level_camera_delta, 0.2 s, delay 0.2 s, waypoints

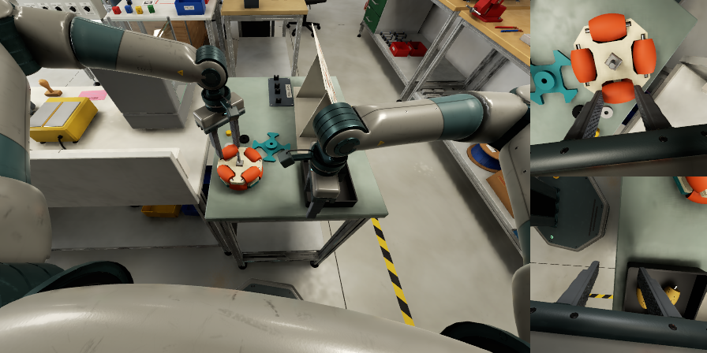R 122 502 255, 0 100 0, 5 0 100, 69. L -119 500 443, 0 100 0, -74 0 -67, 55. Base. Head 8 56. Camera 590, 0 83 56, 100 0 0

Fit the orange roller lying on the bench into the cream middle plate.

R500500501500499500500 L500513499500499500490 B500500500 E497499
